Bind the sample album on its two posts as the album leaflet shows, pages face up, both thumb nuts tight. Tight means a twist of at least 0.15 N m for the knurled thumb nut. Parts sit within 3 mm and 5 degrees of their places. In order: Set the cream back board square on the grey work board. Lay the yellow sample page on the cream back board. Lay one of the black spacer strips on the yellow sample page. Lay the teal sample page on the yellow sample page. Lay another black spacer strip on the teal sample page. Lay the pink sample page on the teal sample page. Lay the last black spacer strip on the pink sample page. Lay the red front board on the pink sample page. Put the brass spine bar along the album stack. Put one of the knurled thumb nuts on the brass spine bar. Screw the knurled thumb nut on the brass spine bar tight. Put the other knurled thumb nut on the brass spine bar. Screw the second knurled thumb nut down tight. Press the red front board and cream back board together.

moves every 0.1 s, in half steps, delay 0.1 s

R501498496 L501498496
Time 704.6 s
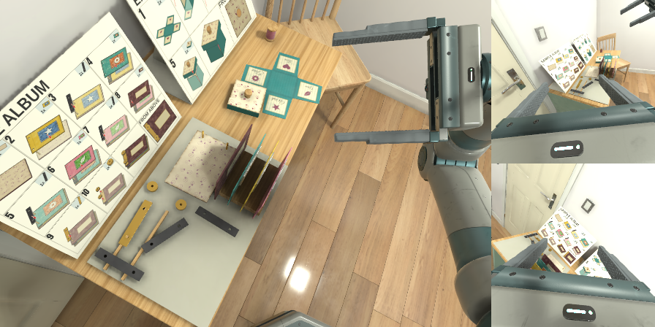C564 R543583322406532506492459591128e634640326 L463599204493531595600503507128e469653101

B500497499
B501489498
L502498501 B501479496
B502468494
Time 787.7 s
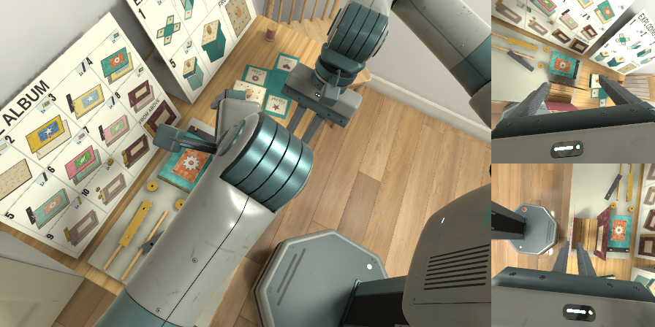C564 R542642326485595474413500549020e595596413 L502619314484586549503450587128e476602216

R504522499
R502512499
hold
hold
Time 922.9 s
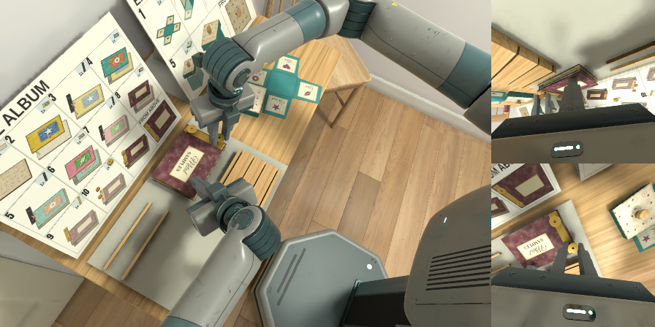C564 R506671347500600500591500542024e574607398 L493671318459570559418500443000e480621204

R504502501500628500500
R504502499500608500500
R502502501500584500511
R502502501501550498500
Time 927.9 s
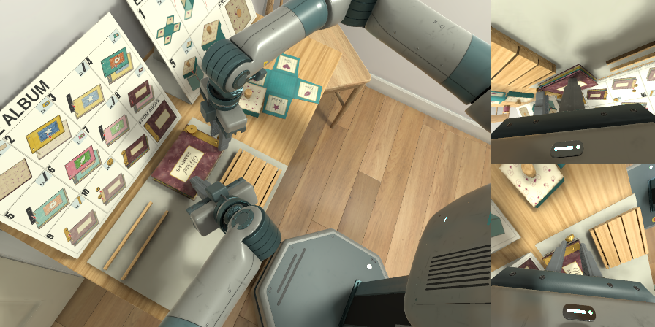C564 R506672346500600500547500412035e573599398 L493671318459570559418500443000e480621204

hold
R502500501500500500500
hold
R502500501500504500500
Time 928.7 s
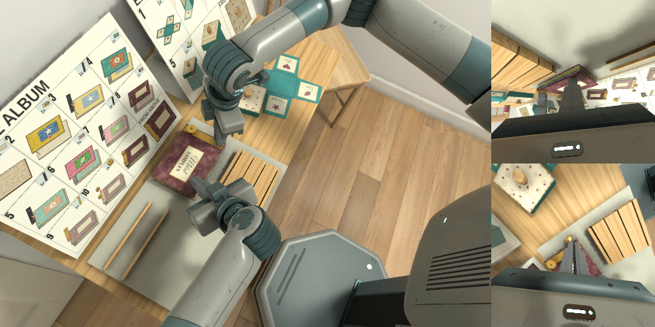C564 R506672346500600500530500405003e573599398 L493671318459570559418500443000e480621204

R499500502500628500500
R501500502500634500500
R501500504502634501500e497502497
R503500505502634499500
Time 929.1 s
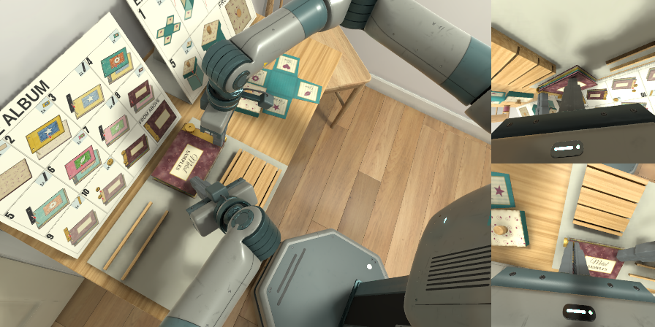C564 R505672346500600500455500410003e573600398 L492671318459570559418500443000e480621204

R503500503500634500500
R503498503500634500500
R503500503500634500500
R503500503500634500500
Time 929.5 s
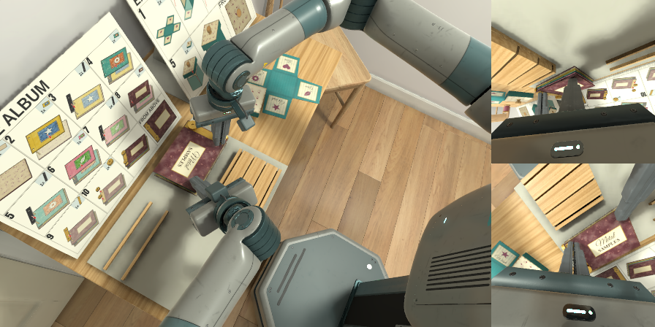C564 R505672346500600500404500472004e573601398 L492671318459570559418500443000e480621204

R503500503500634500500
R503500503500634500500
R504500501501634498500e497502497
R504500501501634498500
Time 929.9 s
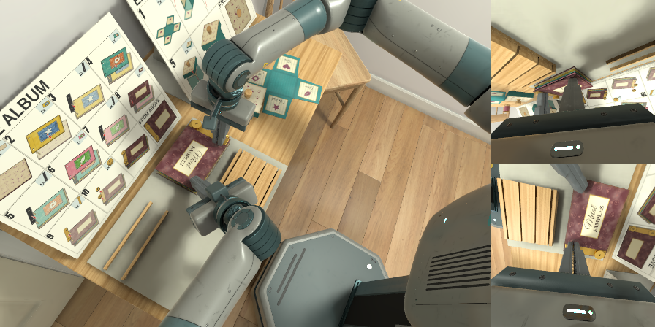C564 R505672347500600500414500552003e573602398 L493671318459570559418500443000e480621204

R504500499500634500500
R502500499500634500500
R502498499500634500500
R501498496500634500500
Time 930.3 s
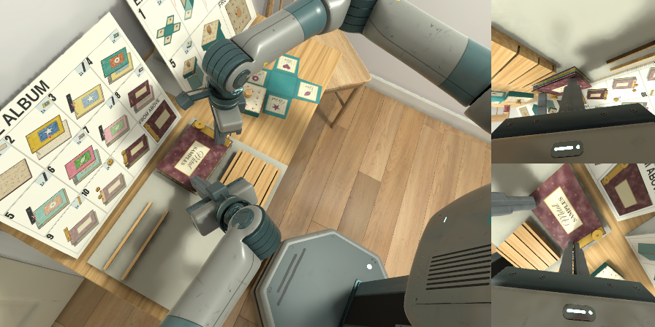C564 R506672347500600500481500598004e574603398 L493671318459570559418500443000e480621204

R501498496500632500500
R499498496499632502500
R499498498499632502500
R499498496499634502500
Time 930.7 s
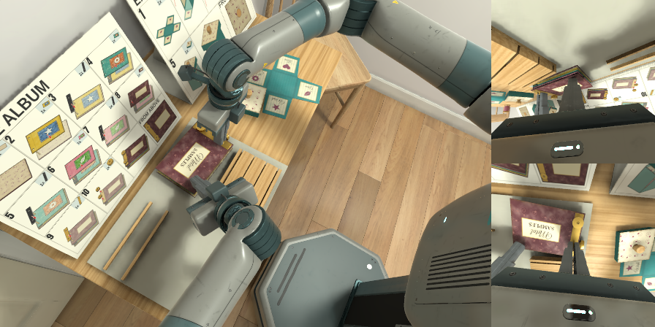C564 R506672347500600500559500581003e574605398 L493671318459570559418500443000e480621204

R499500496500634500500
R499498496500634500500
R499498498500632500500
R499498496500628500500e499506498
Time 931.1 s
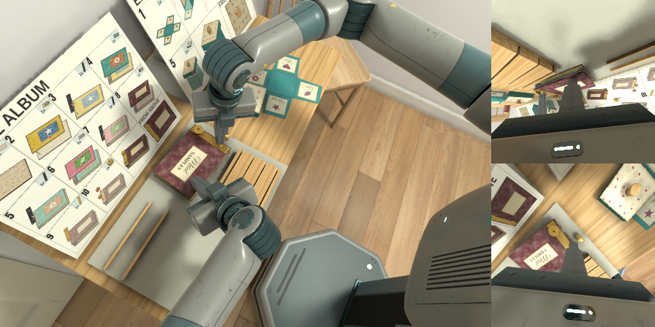C564 R506672347500600500599500511000e574607397 L493671318459570559418500443000e480621204

R500500500500606500500
R500498500500492500500 L502500499500500500500
hold
R501498498
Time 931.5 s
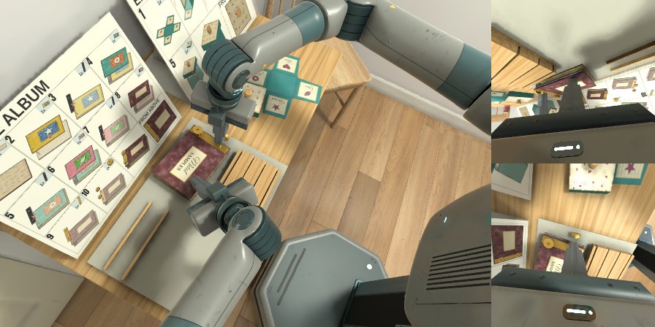C564 R506672347501600500596499473000e574608397 L493671318459570559418500443000e480621204

hold
hold
hold
hold
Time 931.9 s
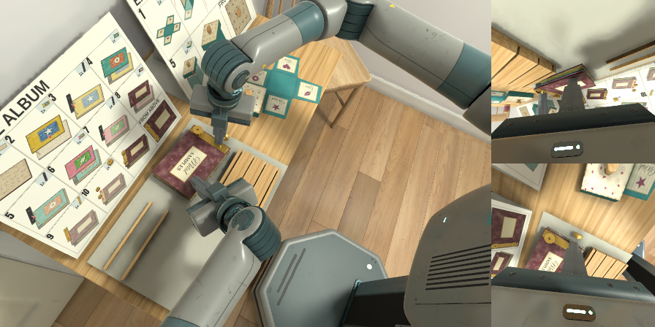C564 R506672347501600500599499484000e573607397 L493671318459570559418500443000e480621203

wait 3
R503490503
R505482505
R506476510495504503500
R507478512490510507500
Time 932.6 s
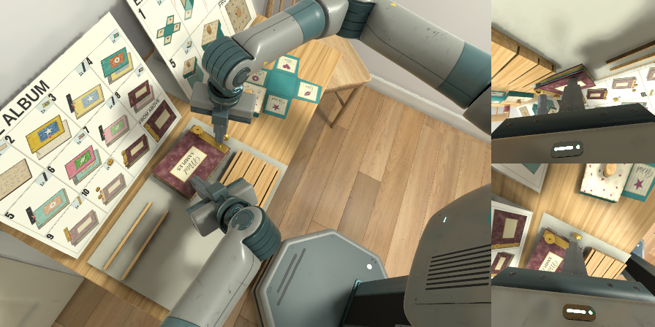C564 R506670347500600500599500484000e574607398 L493671318459570559418500443000e480621204

R510488515481516509500 L502500501
R514500516476522512539
R514508516471526513500
R513510514470526512500
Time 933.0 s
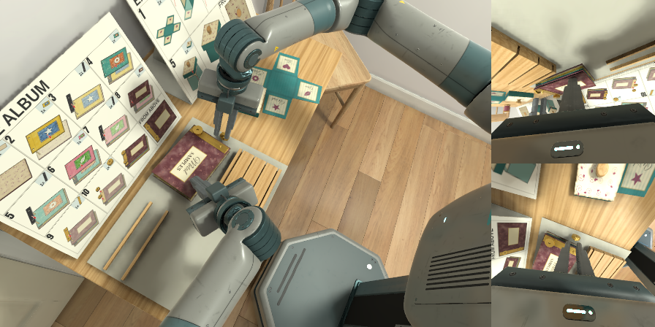C564 R508669350494599489596503473031e581608403 L493671318459570559418500443000e480621204

R513508514468526510500
R511508513468526510500
R509506511473522507500
R507504506479516507500
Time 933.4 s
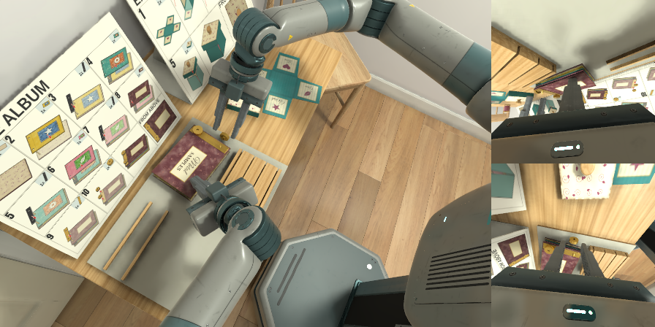C564 R509670353485595472590502457039e594615410 L493671318459570559418500443000e480621204

R503500503487508503500
R502498501493504502500
hold
hold
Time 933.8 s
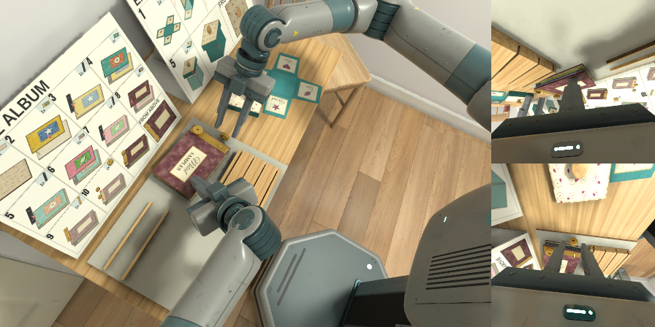C564 R510671353481592465588500452039e599618412 L493671318459570559418500443000e480621204

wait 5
R501500496
hold
hold
hold
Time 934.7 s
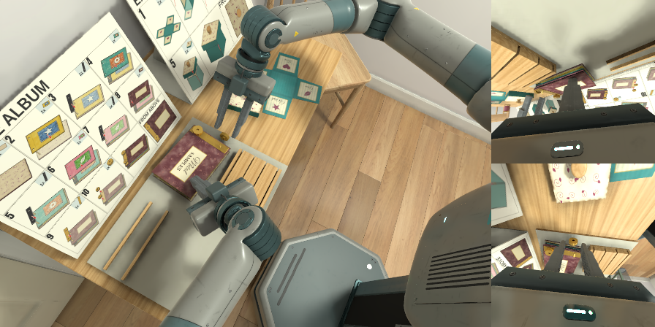C564 R510671353481592465588500452039e600618412 L493671318459570559418500443000e480621204

R501508498
R501518498501500498500
R501530498
R501532498
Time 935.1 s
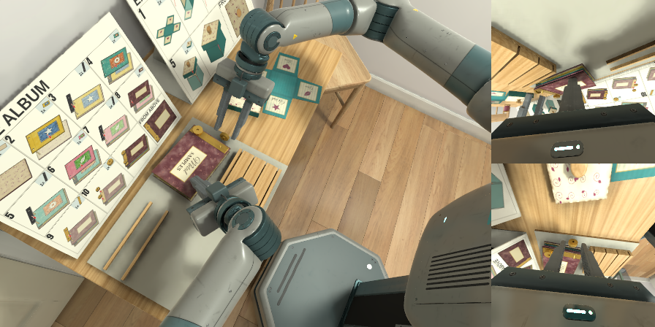C564 R510673353481592465588500452039e600619411 L493671318459570559418500443000e480621204

R501528498
R501520498
hold
hold
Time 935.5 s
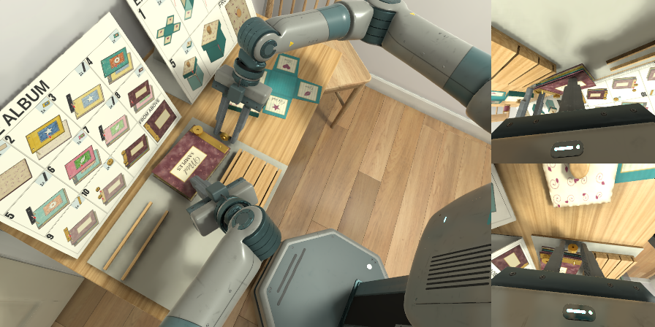C564 R510678353482592465588499452039e599622411 L493671318459570559418500443000e480621204

R502500499
R502500499500500500480
hold
hold
hold
